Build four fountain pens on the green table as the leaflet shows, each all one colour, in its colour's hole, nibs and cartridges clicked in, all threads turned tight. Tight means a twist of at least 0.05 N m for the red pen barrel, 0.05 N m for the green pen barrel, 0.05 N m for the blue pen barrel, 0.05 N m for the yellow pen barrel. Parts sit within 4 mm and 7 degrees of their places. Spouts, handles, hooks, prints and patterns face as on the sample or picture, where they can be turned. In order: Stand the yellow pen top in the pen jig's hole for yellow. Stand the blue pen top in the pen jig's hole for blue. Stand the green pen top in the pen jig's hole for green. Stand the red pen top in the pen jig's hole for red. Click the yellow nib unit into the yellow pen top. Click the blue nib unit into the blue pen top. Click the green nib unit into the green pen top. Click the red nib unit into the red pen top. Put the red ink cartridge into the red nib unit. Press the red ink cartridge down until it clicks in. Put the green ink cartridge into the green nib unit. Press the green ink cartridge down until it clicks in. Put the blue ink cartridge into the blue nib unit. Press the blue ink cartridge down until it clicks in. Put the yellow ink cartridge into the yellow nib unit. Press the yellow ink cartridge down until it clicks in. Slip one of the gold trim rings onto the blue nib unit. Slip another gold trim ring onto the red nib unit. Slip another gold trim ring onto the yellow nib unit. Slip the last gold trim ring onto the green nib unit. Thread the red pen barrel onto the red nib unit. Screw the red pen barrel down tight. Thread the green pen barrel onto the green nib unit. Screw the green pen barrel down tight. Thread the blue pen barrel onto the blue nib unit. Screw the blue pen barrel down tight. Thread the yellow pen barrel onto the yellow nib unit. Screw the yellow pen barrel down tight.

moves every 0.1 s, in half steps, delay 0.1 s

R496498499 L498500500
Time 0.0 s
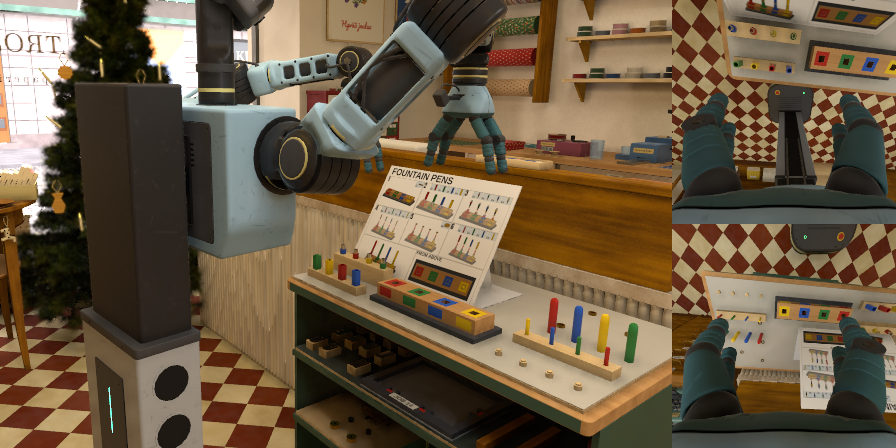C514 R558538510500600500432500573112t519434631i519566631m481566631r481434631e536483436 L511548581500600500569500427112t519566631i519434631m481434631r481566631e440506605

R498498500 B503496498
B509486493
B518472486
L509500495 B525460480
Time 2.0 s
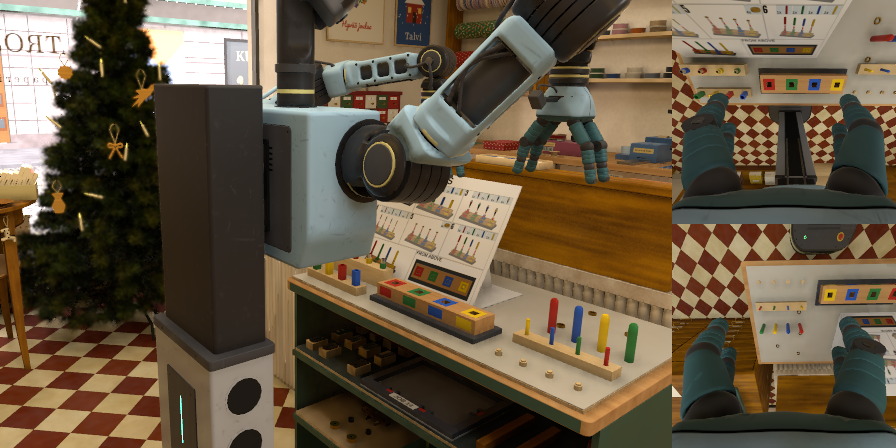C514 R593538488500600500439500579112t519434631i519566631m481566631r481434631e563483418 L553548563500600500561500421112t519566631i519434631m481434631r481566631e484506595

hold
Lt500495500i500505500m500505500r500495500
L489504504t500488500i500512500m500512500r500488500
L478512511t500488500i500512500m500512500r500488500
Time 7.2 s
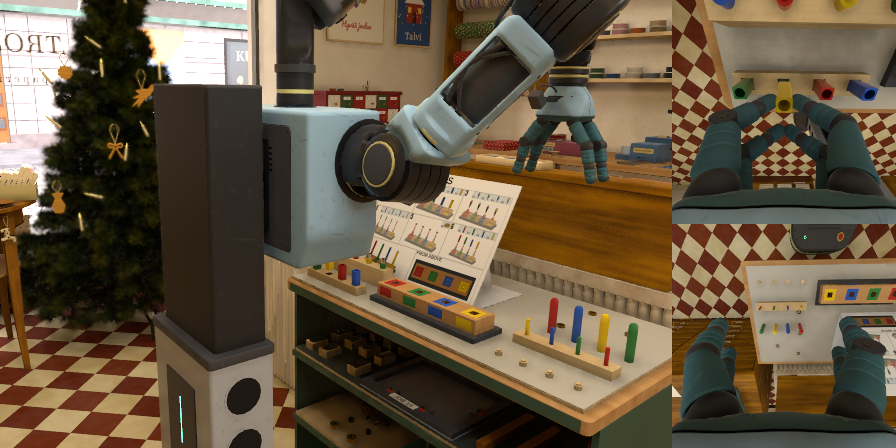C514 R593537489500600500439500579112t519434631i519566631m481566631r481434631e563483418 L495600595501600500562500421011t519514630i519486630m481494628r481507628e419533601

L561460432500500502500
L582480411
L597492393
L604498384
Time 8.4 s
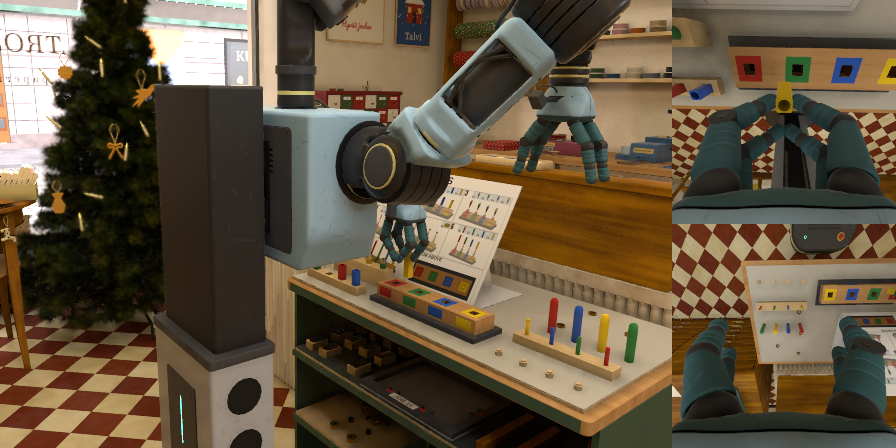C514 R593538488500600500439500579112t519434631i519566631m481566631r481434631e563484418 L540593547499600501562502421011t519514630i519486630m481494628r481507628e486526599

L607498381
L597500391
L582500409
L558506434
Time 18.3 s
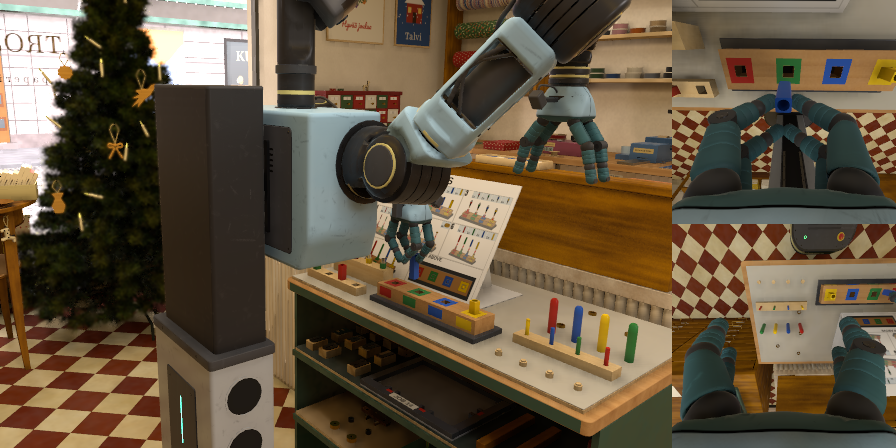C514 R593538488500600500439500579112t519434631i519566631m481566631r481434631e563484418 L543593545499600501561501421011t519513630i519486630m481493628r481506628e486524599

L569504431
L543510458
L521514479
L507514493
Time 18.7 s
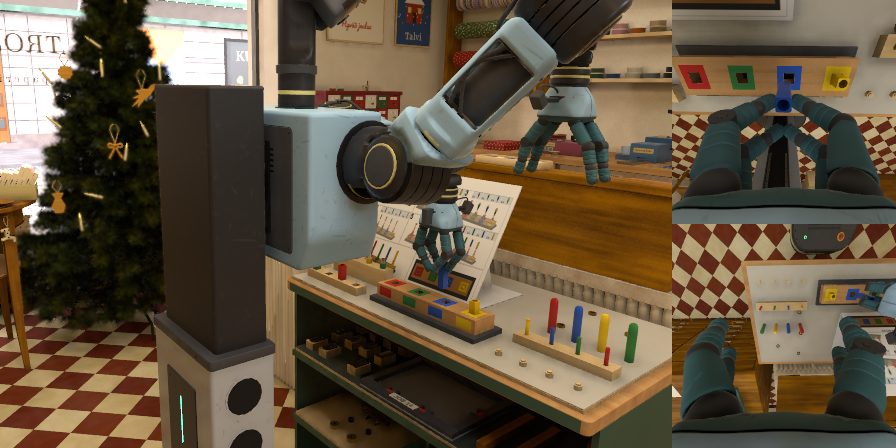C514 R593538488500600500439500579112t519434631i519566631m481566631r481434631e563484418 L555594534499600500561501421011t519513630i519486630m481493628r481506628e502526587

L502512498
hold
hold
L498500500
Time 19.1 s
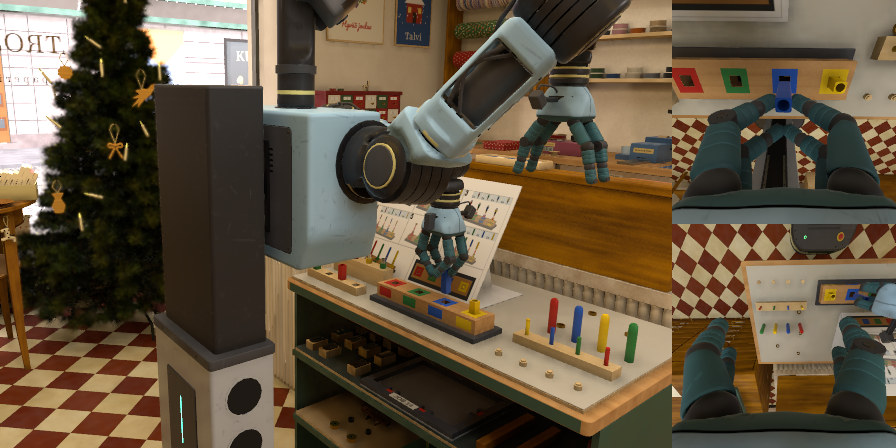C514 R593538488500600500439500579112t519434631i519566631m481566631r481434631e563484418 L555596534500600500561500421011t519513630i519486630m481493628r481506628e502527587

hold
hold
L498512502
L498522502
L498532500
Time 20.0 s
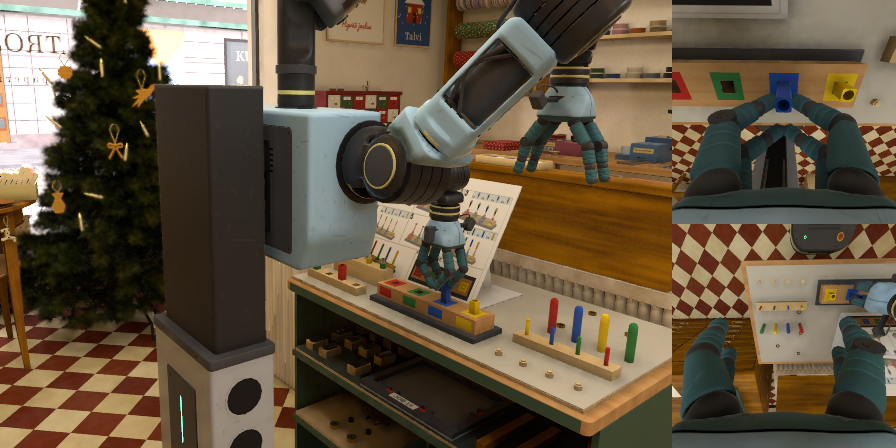C514 R593538488500600500439500579112t519434631i519566631m481566631r481434631e563484418 L556604533500600500561500421011t519513630i519486630m481493628r481506628e503531586

L498534500
hold
L498508500
hold
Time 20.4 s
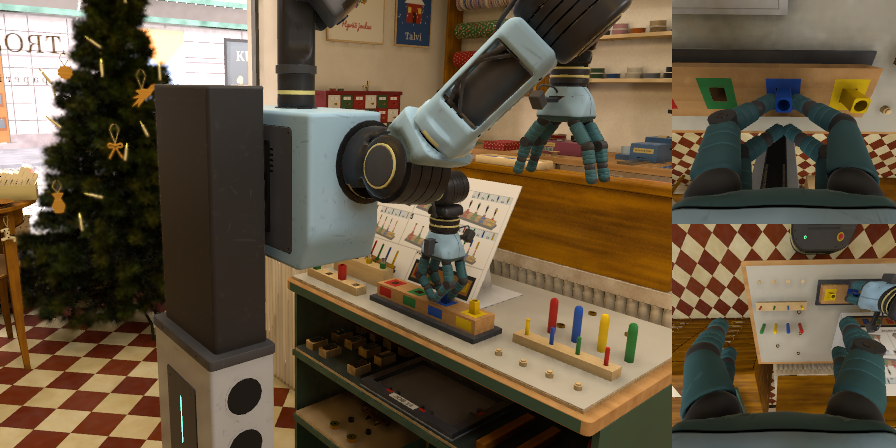C514 R593538488500600500439500579112t519434631i519566631m481566631r481434631e563484418 L556608533500600500561500421011t519513630i519486630m481493628r481506628e503533586

hold
Lt500496499i500507498m500502499r500498499
Lt500501500i500501500m500501500r500501500
Lt500502500i500498500m500498500r500502500
Lt500504500i500496500m500496500r500504500
Lt500509500i500491500m500489501r500511501
Li500490500m500487502r500513502
Li500494500m500488502r500512502
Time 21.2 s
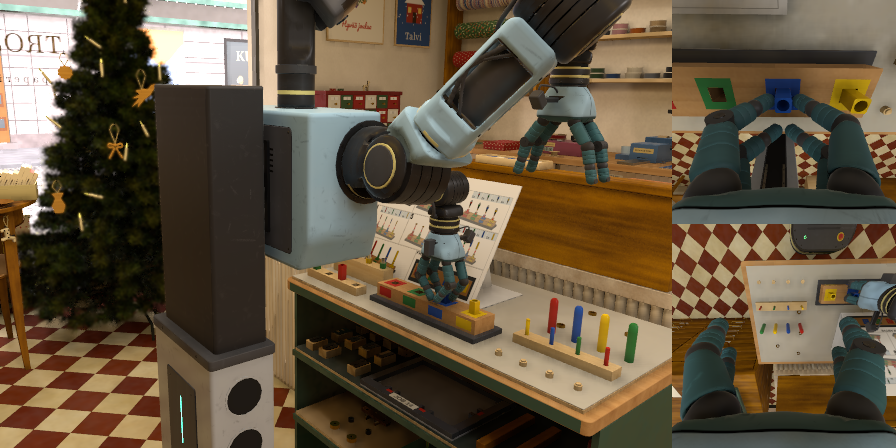C514 R593538488500600500439500579112t519434631i519566631m481566631r481434631e563484418 L556609533500600500561500421024t519520631i519480631m481487628r481513628e504534586

Li500498500m500492502r500508502
hold
Lm500497501r500503501
L498492502
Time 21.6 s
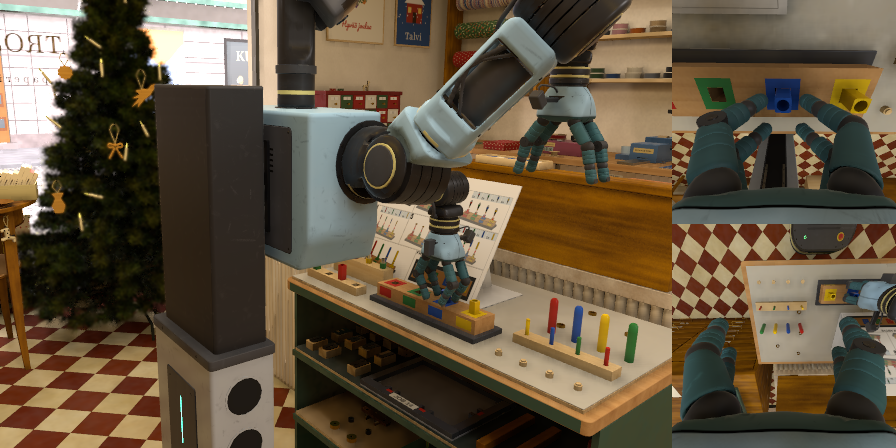C514 R593538488500600500439500579112t519434631i519566631m481566631r481434631e563484418 L556609533500600500561500421031t519523631i519476631m481477630r481523631e504534586

L498482502
L495464503
L491448507
L479448519e479466521
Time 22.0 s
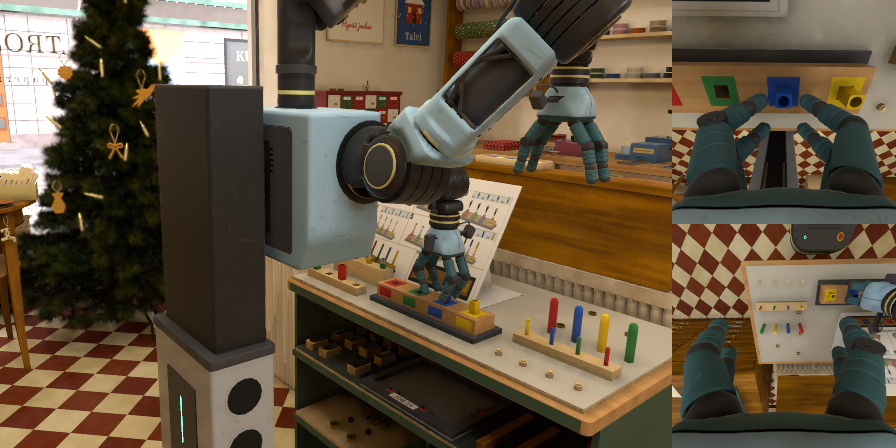C514 R593538488500600500439500579112t519434631i519566631m481566631r481434631e563484418 L555604534500600500561500421031t519524631i519476631m481476631r481524631e503531587

L462462537
L440480562
L419492585
L402498601
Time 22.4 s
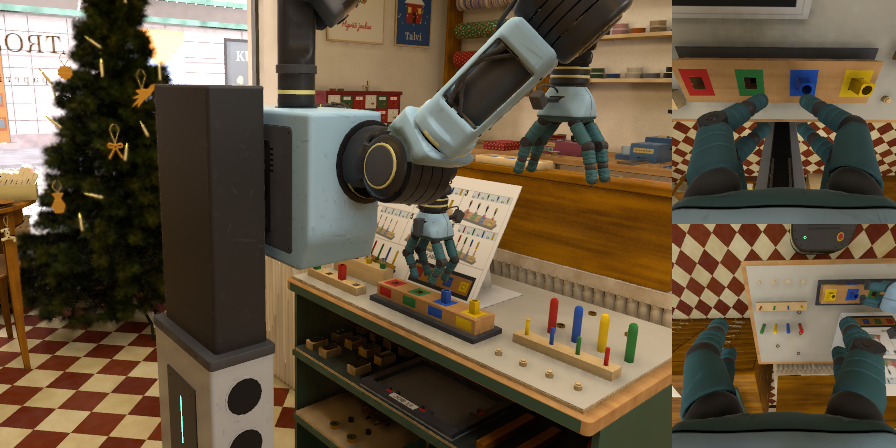C514 R593538488500600500439500579112t519434631i519566631m481566631r481434631e563484418 L547599542501600500561500421031t519524631i519476631m481476631r481524631e494527595

L393500609
L388500613
L388500615
L388500615e337500536
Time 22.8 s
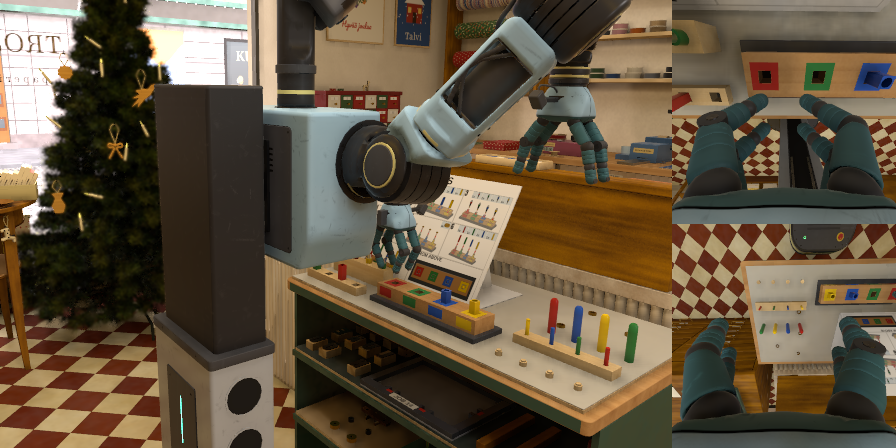C514 R593538488500600500439500579112t519434631i519566631m481566631r481434631e563484417 L532599559501600500561499421031t519524631i519476631m481476631r481524631e476527604

L388502615
L390500615
L390500615
L388500615
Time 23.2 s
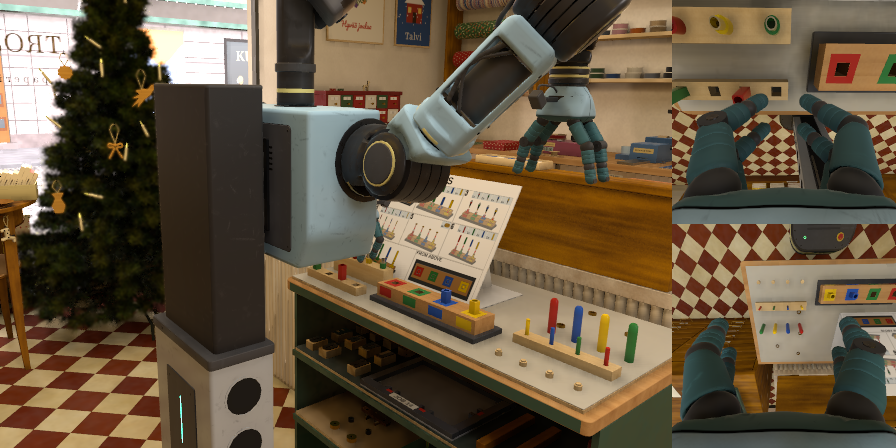C514 R593538488500600500439500579112t519434631i519566631m481566631r481434631e563483418 L511599581501600499561499421031t519524631i519476631m481476631r481524631e441528608

L388500613
L395502608
L404502599
L423508580
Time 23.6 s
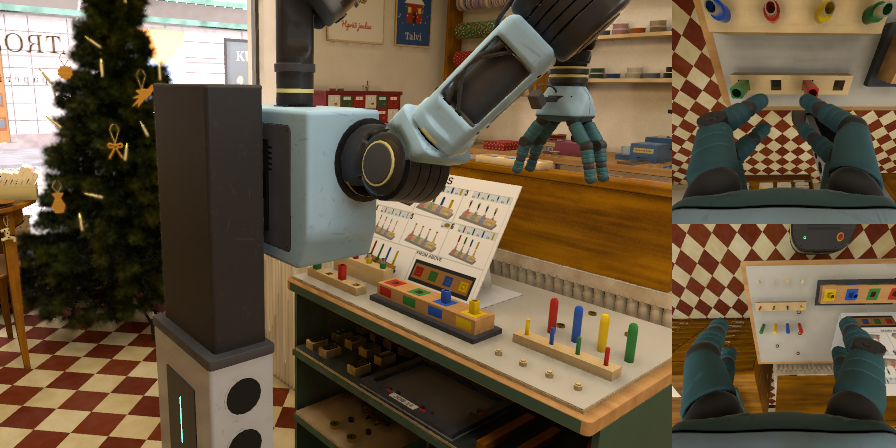C514 R593537489500600500439500579112t519434631i519566631m481566631r481434631e563483418 L494599599501600499561499421031t519524631i519476631m481476631r481524631e418533600

L445520556
L467536533
L483552516
L493554505
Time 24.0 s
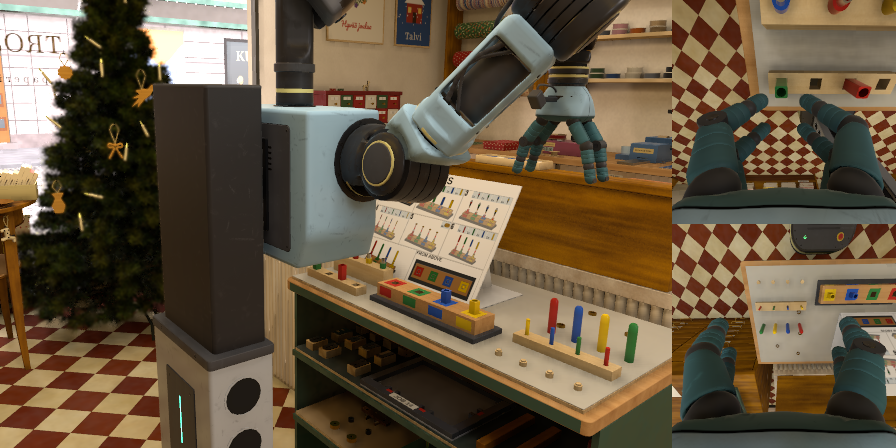C514 R593537489500600500439500579112t519434631i519566631m481566631r481434631e563483418 L487604606500600500561499421031t519524631i519476631m481476631r481524631e412534596

L498544500
L498530498
L498516498
L498510498
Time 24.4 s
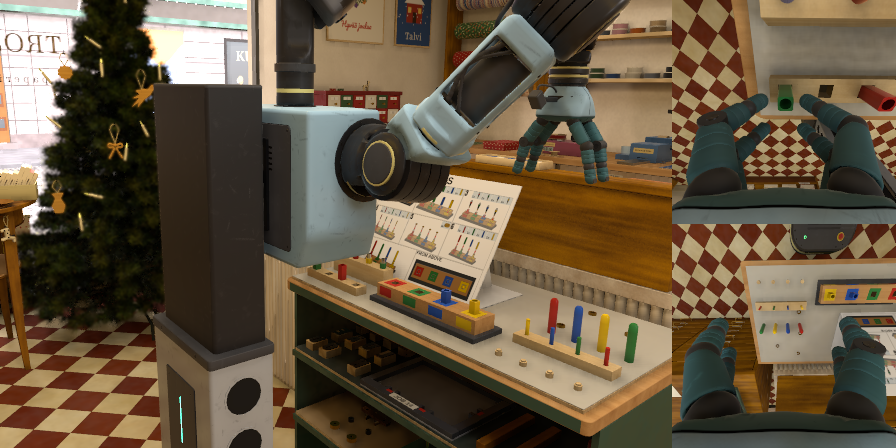C514 R593538489500600500439500579112t519434631i519566631m481566631r481434631e563483418 L487611606500600500561500421031t519524631i519476631m481476631r481524631e414534597

hold
hold
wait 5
L501500496
hold
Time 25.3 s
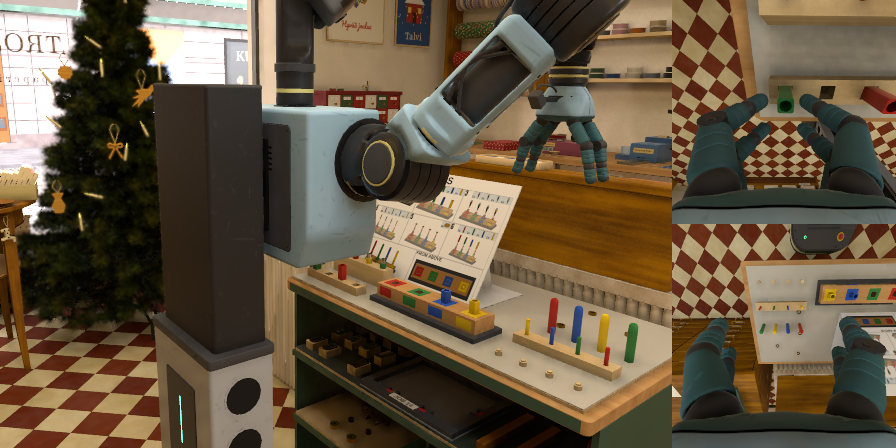C514 R593538489500600500439500579112t519434631i519566631m481566631r481434631e563483418 L487611606500600500561500421031t519524631i519476631m481476631r481524631e414534597

hold
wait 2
L498496498t500490500i500511500m500510500r500490500
L499496496t500498500i500504499m500504499r500496499
Lt500498500i500503500m500503500r500497500
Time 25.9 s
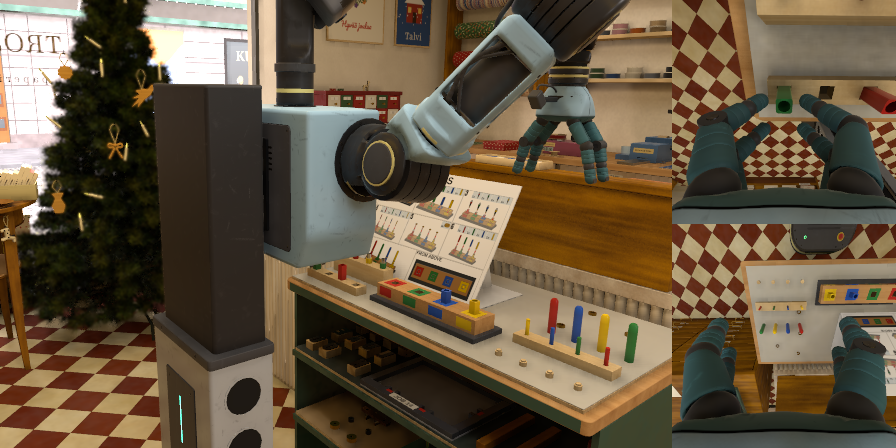C514 R593538489500600500439500579112t519434631i519566631m481566631r481434631e563483418 L487611606500600500561500421023t519519631i519480631m481480631r481520631e414534597

Lt500496500i500504500m500504500r500496500
L498500498t500496501i500504501m500503501
Lt500496500m500504500
Lt500499500i500502500m500502500
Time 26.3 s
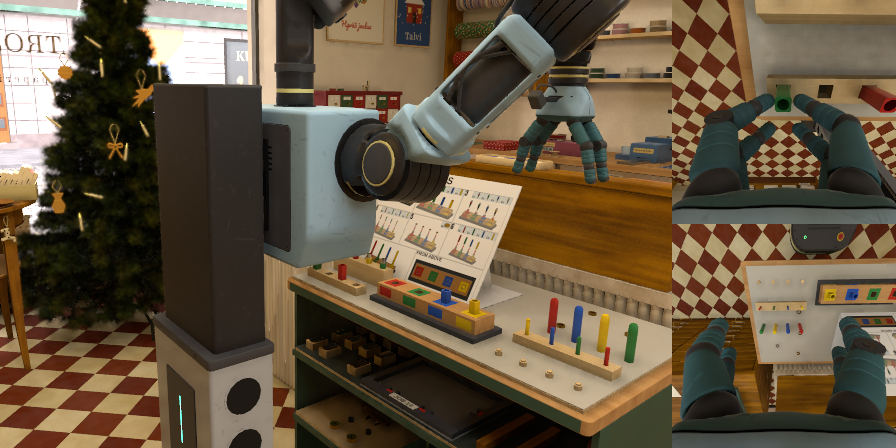C514 R593538489500600500439500579112t519434631i519566631m481566631r481434631e563483418 L487611606500600500561500421016t519516631i519484631m481484631r481516631e414534597

L500498498t500495498i500507497m500507498r500493498
L500486498t500492497i500512495m500511496r500489496
L500468498t500491497i500513495m500512495r500488495
L500438498
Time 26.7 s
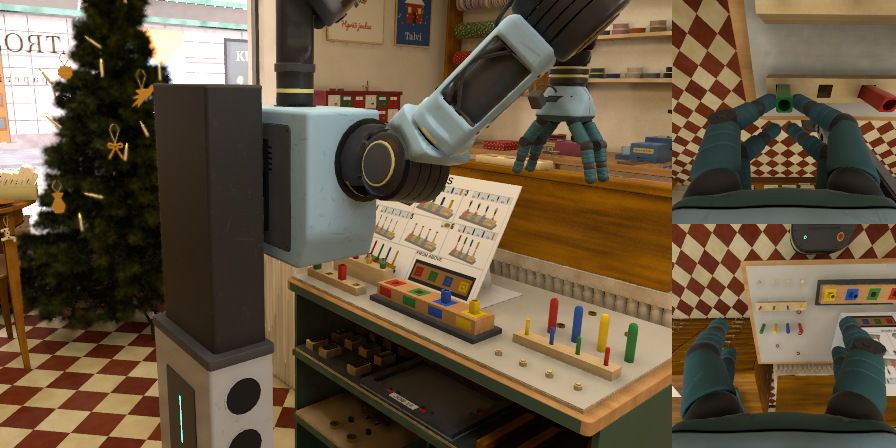C514 R593538489500600500439500579112t519434631i519566631m481566631r481434631e563483418 L487609606500600500561500421011t519514630i519486630m481493628r481507628e413534597

L501416496m500505498r500495498
L513412482
L529426466i500513495
L558452440
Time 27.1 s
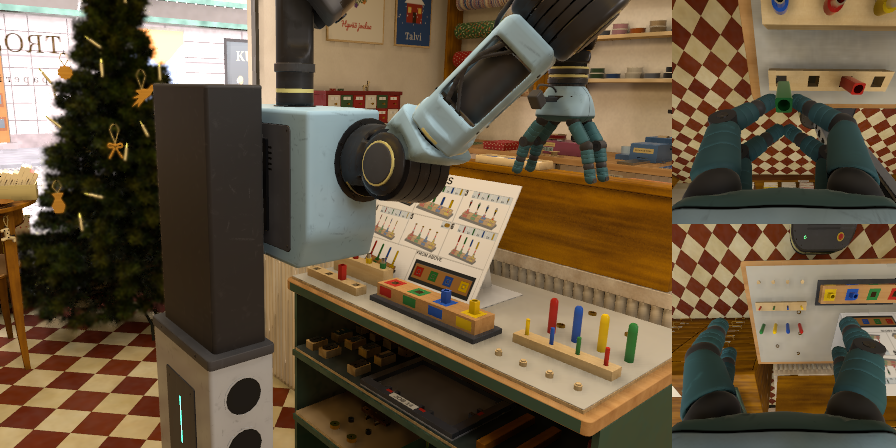C514 R592537488500600500439500579112t519434631i519566631m481566631r481434631e563483418 L489596604501600500561500421011t519513630i519486630m481493628r481506628e413533597

L583474417
Re498500500 L602490398e621468557
L610496387
L613498383
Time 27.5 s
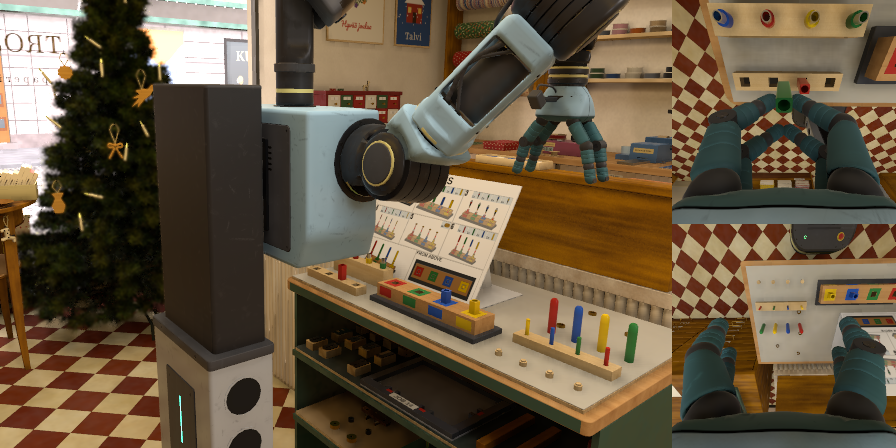C514 R593538489500600500439500579112t519434631i519566631m481566631r481434631e563483418 L504593589500600500561501421011t519513630i519486630m481493628r481506628e431529605

L613498379
L613500379e677472506
L615500380e673478490
L613500381e668482471
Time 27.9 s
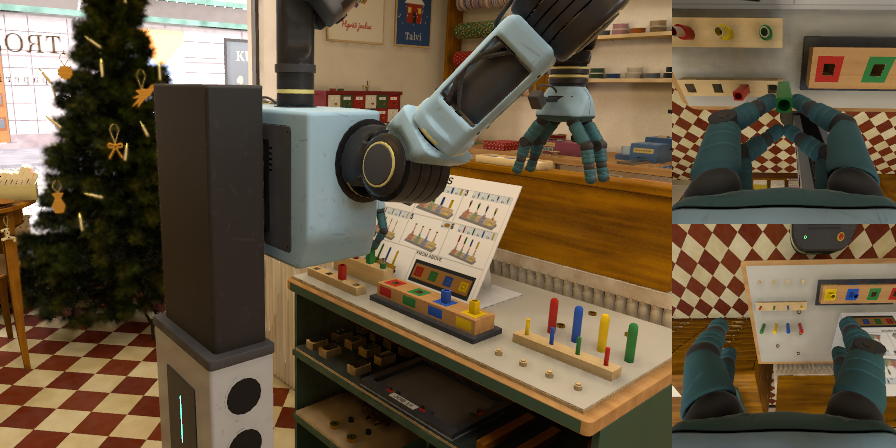C514 R593538489500600500439500579112t519434631i519566631m481566631r481434631e563483418 L523593569499600501561501421011t519513630i519486630m481493628r481506628e460524608

L610498385
L594500399
L575502418
L548510449
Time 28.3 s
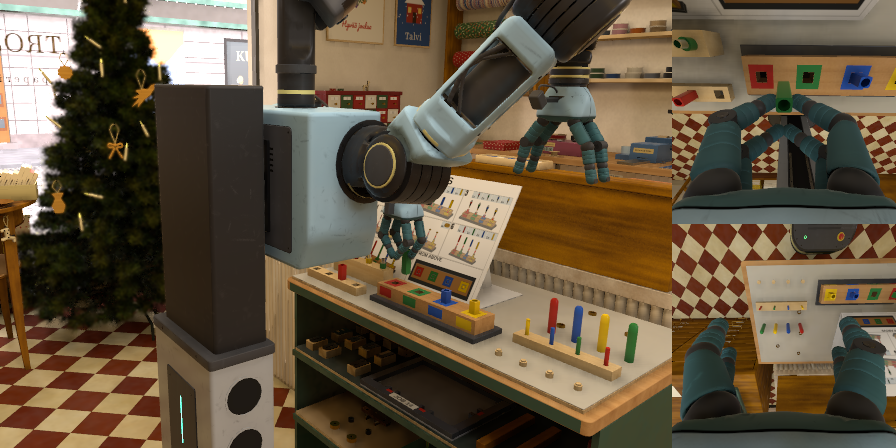C514 R593538488500600500439500579112t519434631i519566631m481566631r481434631e563483418 L540593552499600501561501421011t519513630i519486630m481493628r481506628e484523600

L526514474
L510514489
L503512496
hold
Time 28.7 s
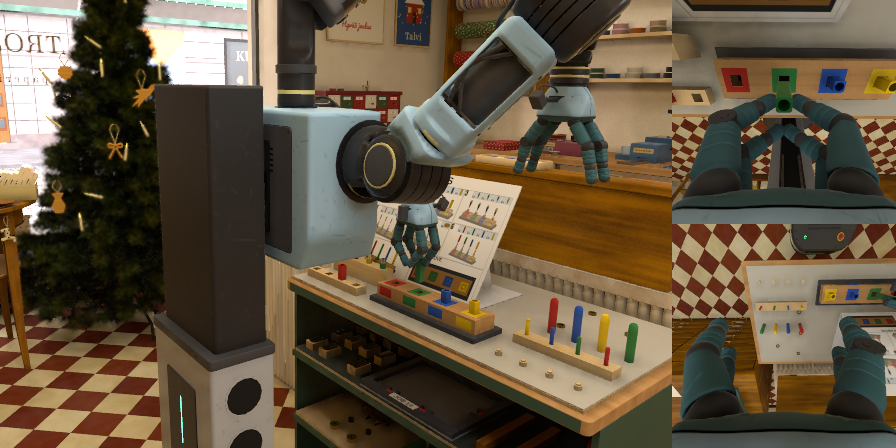C514 R593538488500600500439500579112t519434631i519566631m481566631r481434631e563483418 L544595548500600500561500421011t519513630i519486630m481493628r481506628e488524598

hold
L498500500
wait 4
L496500501
hold
hold
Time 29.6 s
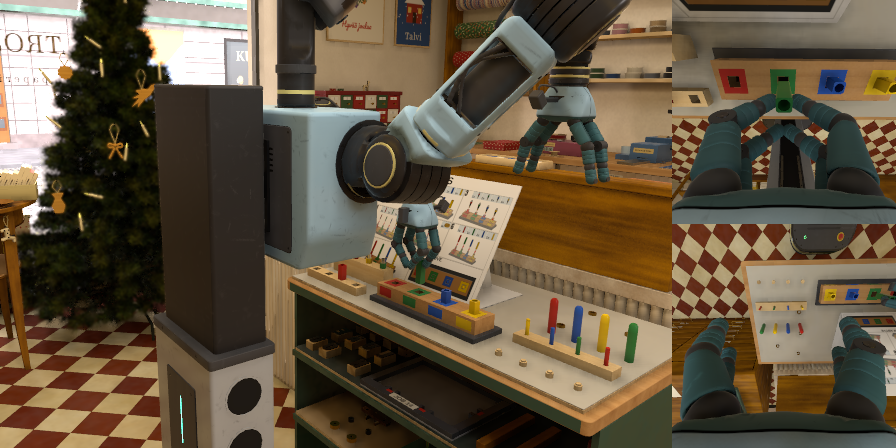C514 R593538488500600500439500579112t519434631i519566631m481566631r481434631e563483418 L544596548500600500561500421011t519513630i519486630m481493628r481506628e488524598

L498500502
hold
hold
L498510500
L496522499
